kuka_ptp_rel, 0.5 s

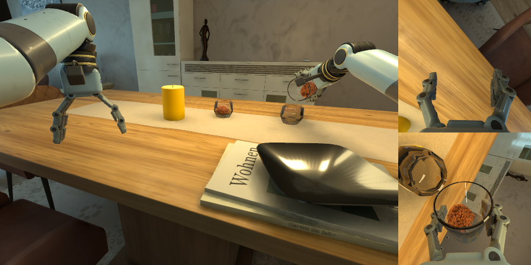R joints 45 47 66 36 -48 73, 694 -677 118, 82 -30 -50, 55 15 82, 79. L joints 74 -21 42 -7 -114 17, 634 28 62, -11 0 -99, 0 100 0, 104. Torso joints 277. Camera 168 -36 232, 86 -36 -37, -39 -92 0

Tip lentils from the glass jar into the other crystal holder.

R: PTP_REL {A1 -3.26, A2 -0.57, A3 3.82, A4 -6.06, A5 3.28, A6 1.40}
R: GRIP(46.8)
L: PTP_REL {A1 0.05, A2 0.01, A3 -0.13, A4 0.03, A5 0.06, A6 0.01}
